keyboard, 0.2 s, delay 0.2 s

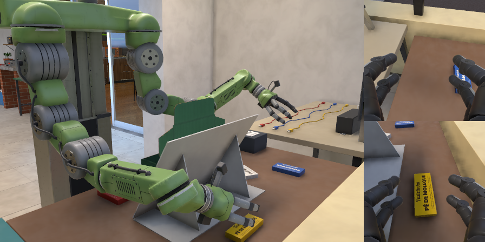R 136 397 714, 62 49 62, 71 0 -71, 73, tips 18 -45 147, 18 45 147, -18 45 147, -18 -45 147. L 453 290 1302, 68 56 -47, -57 0 -82, 84, tips 18 51 147, 18 -50 147, -18 -50 147, -18 50 147. Base. Camera 484, 0 23 97, 100 1 0

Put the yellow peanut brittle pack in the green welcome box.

L> r1 s1
